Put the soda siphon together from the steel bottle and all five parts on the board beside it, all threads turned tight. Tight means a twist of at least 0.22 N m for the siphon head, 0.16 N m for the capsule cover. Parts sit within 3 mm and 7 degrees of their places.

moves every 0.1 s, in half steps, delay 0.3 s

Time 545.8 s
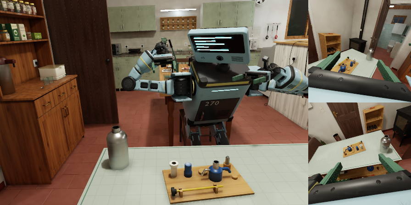C518 R514553551503550413400504499110e458580593 L607559502414507449449506586110e724586538

hold
R500496500e496496489 L500496500
R499484502e497478476 L499484502e502476505
R499470502e495460470 L499468502e504456509
R501458503e496448473 L502456501498500499500e505444512
R502448501e498446499 L502448501e504438511
R500448500497500501500e500450504 L499446502e502438510
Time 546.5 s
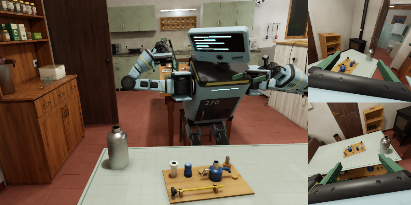C518 R514550552503550413400504499110e457578591 L607556502414507449449506586110e724584538

R499452502e497452496 L499450502e502442510
R500456500e497452492 L500454500e503444513
R500454500e497452496 L500454500e503444513
R499452502e498450499 L500454500e502442514
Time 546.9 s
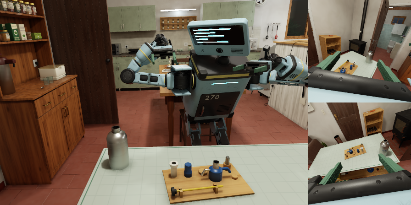C518 R514539552503549413400504499110e457566589 L607545502414507449449507586110e725571540

R500454500e498452499 L500454500e503442515
R501458498e497454501 L500458500e503444517
R501462498e496456494 L501464498e503448517
R501472498502500501500e497460471 L502476496e503454520
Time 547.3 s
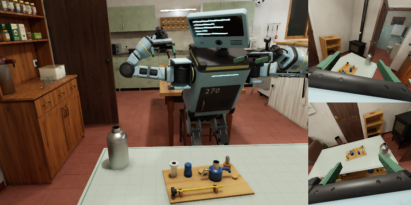C518 R514528552503549413400504499110e457553588 L607533502414507449449507586110e725555544

R500488496503500499500e497476474 L500494496502500501500e503472513
R501500494e499496488 L500506496
hold
hold
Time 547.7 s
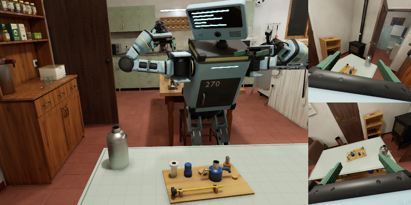C518 R514522552503550413400504499110e456546586 L607528502414507449449506586110e726547547

hold
hold
L500498500 B500499500
B500497499
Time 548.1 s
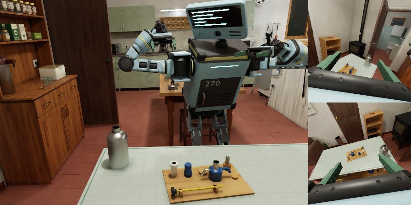C518 R514522551503550413400504499110e456545584 L607529502414507449449505586110e726546547

B501494497
B502490496
B502487495
B502484494
B502482493
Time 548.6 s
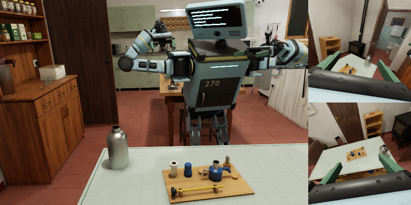C518 R512522551503550413400504499110e453545585 L605528501414507449450506586110e723546546

B503479492
B503477491
B503474491
B503472490
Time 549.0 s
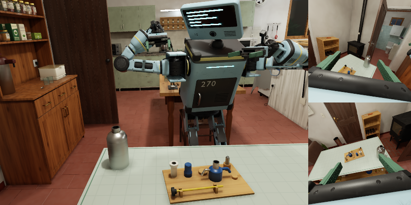C518 R505522551501550413400504501110e448545586 L597528499413507451451505587110e717546543

B504470488
B504468487
B505466487
B505465487
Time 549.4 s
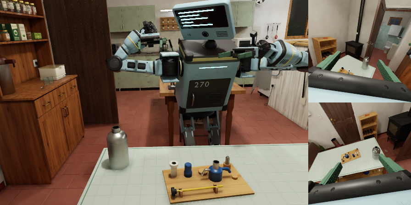C518 R491522551499550413400504504110e433545588 L581528496412507454454506589110e701546535

B505463486
B504462486
B504461485
B505461485
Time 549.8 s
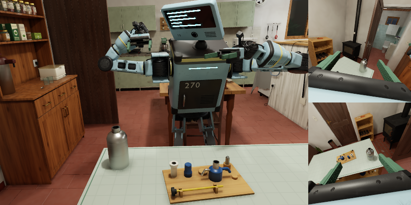C518 R474522551495550414400504508110e418545590 L562528493410507457458505590110e683546526

B505461485
B505461485
B505460485
B505461485
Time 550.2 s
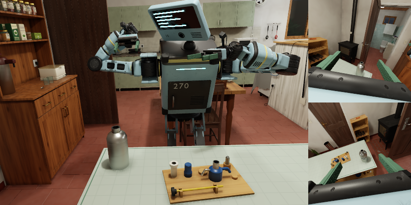C518 R458522553492550414401504512110e405545593 L543528491408507461461506592110e667546521

B505461485
B505462486
B504463486
B504465486
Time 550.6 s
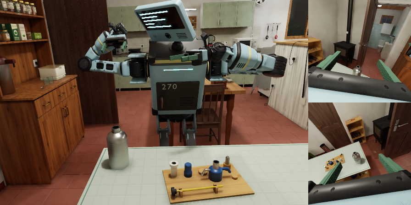C518 R439522555488550414401504517110e388545598 L521528489407507465465506594110e647546513

B504466487
B504468488
B504470489
B504472489
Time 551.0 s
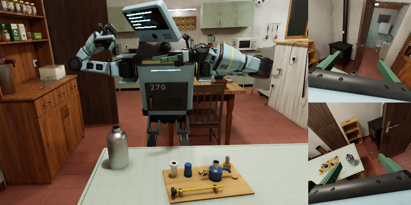C518 R421522558484550415402505521110e372545603 L500528489405507469470506595110e627546507

B504474490
B503476491
B503479492
B502481493
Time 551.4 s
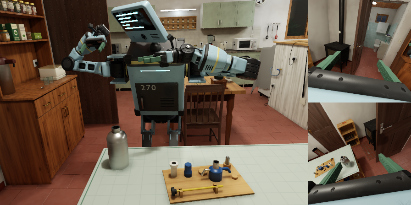C518 R406522560481550415403505524110e359545608 L483528489404507472473506596110e610546503

B502484494
B502487495
B501491496
B501494498
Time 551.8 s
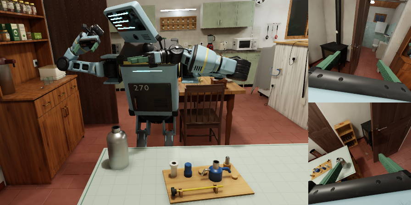C518 R396522563479550416404505527110e349545611 L471528489403507475475506597110e598546500

B501496499
hold
hold
hold
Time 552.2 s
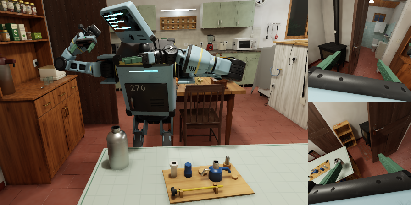C518 R391522564478550416404505528110e345545613 L465528490403507476476506597110e593546499

R496494491496504489500e496502489 L511504492504496497460
R488490480496508478500e492506480 L520508483505492496460
R486490475495508470500e494510486 L523510480505492494460
R487490473495510470500e505518530 L526514480507490495466
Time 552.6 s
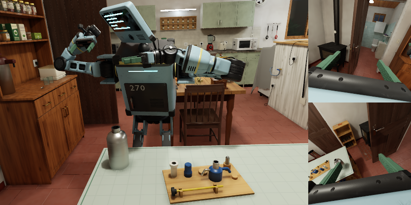C518 R391522564478550416404504528110e345545613 L465528489403507476476506597110e592546499

R485488477493510470500e518520561 L525514481507490495500
R485488477495510470500e520514562 L524514483507490495500
R483486471494512468500e520508557 L526518480508490493500
R475484447492520444500e519498546 L543540464513480488500
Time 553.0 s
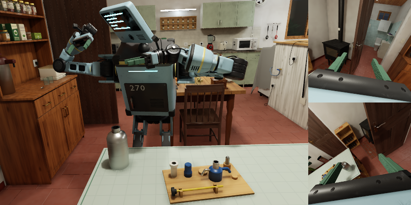C518 R388520559482551416409524533110e345548613 L470531485405512470470502596067e596545502

R468482421489530416500e511494526 L561564450519470485500
R472494405492534402500 L565582448520466483500
R480512402496536397500 L561594450520464483500
R494536405501536397500 L557602455522462484500
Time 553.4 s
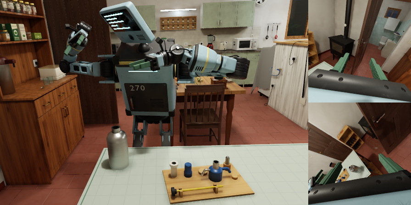C518 R384517551489552415424551541110e349549624 L477536480410520462461498592062e601545505

R507552411505536397500 L553604462519460485500
R518566420510536397500 L549606465516460486500
R528576427514536397500 L546606467516460486500
R535586435519534397500 L545608469515458488500
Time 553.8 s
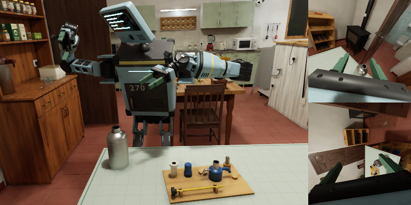C518 R380520531506552415492585551110e349547625 L490556470426537444437490577062e606550509

R539590441523534397500 L544610471515458488500
R542590448528534400500e492492480 L540610473513458488500e475538483
R547594452533532400500e487496469 L540610473511458488500
R548596455536532402500 L540610475510456489500
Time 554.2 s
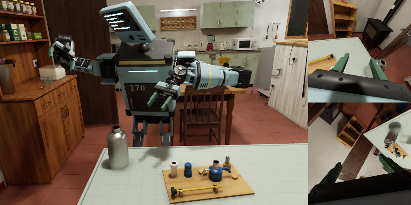C518 R386539513524550417572549550110e350544626 L502582461453552429414490550062e604561507

R550596458540530404500 L538610479510456489500
R551596461545530406500 L534600481507460490500
R551596461550530406500 L531586484505466491500
R551596465553528408500 L522562489503476495500
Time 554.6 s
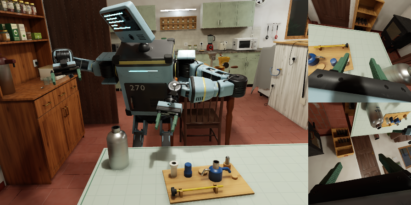C518 R395557504538548421592483534110e348543620 L510603456478561424403494523062e599568505

R552596468557526410500 L514538494502484496500
R550596472560526414500 L506516496
R552596473563526415500 L503506499
R553596475568524420500 L500500500500500500500
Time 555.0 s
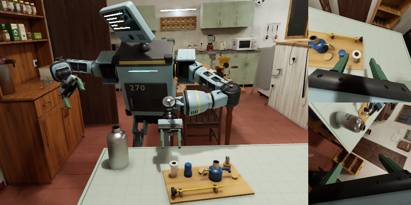C518 R406577496553544428561421497110e343547606 L516622453501564423400499498062e592577503

R551596474571522422500
R551598474573520423500
R550596476576518426500e519578436
R545586478570516437500e524570445
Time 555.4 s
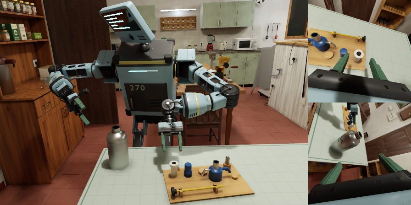C518 R418598490567539436499415448110e341559590 L517624453504564424400500495062e591579503

R539572480562512449500e527572460
R529552488546508463500e525562477
R517536493530506477500e519542489 L499502502
R509516496514502489500e510518494
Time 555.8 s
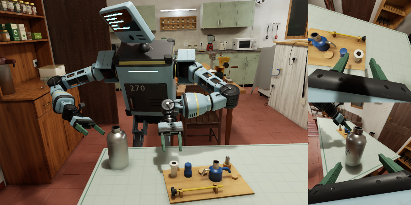C518 R428618485578532447456468416110e345576577 L517624453504565424400500495062e591579502

Re504506497
hold
hold
R508500497500500500500 L502506492
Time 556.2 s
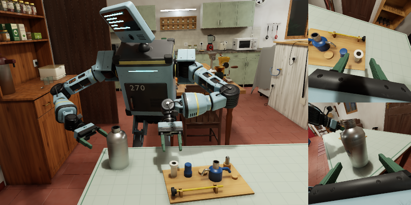C518 R433627483582529451449500414110e349585573 L517624453504564424400500495062e591578502

R519502494 L504516484500498500500
R535506489502500501500 L506528471
R548508486 L505536464
R552514482503500499500 L505534464
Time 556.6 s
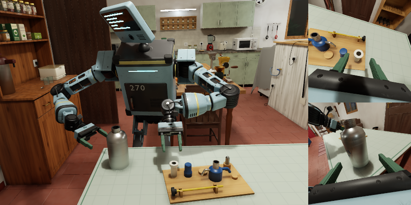C518 R434627483582529452449500414110e350586573 L517624452504564424400500495062e591579503

R551518479 L504528471
R548522475 L502518479
R544526475 L501510489500500500463
R542526474
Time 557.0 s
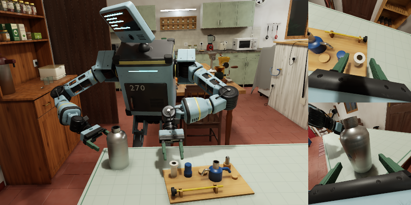C518 R443629480583530452449501414110e353588566 L518631445505565424400500494062e590581503

R539522477
R532518481
R526514484 L500500500
R517508488
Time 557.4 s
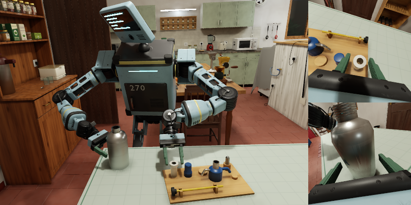C518 R453634475583530452450501414110e359593557 L519634442505565424400500494048e589582502

R510504494
hold
hold
R500500500
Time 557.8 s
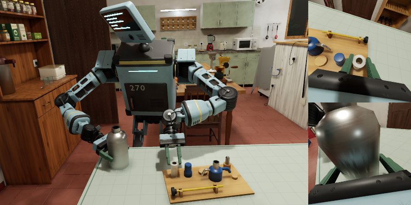C518 R459637471583530452450501414110e364596552 L519634442505565424400500494037e589582502

R500500500500502500470
hold
hold
hold
hold
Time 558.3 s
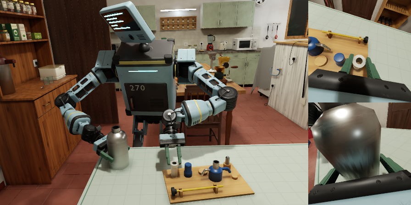C518 R460637471582530452449501414099e364596552 L519634442505565424400500494037e589582502

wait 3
L500494500
L500486500
L500474500
L498462499
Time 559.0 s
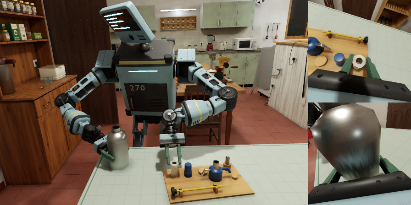C518 R460637471582530451449501414096e364596552 L519633442505565424400500494037e589582502

L494450495498502504500
L482440491494506508500e505472494
L465432485486512513500
L448426478478518520500
